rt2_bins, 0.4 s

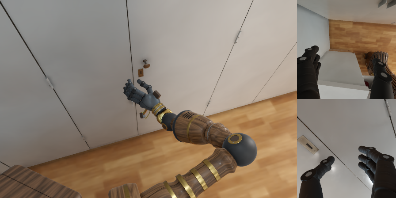R 605 -366 914, 91 41 6, -38 76 53, 59, tips 0 -39 145, 23 37 147, 0 37 147, -23 37 147. L 509 688 1045, 0 0 -100, 0 -100 0, 126, tips 0 76 145, 23 -74 147, 0 -74 147, -23 -74 147. Camera 5 -246 1865, 47 -15 -87, -29 -96 0

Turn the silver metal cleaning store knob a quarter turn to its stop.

0 132 95 131 126 122 73 135 128 128 128 128 128 128 128 128 128 128 128 128 128 128 128 128 128 128 0 128 128 128 128 128 128 128 128 128 128 128 128
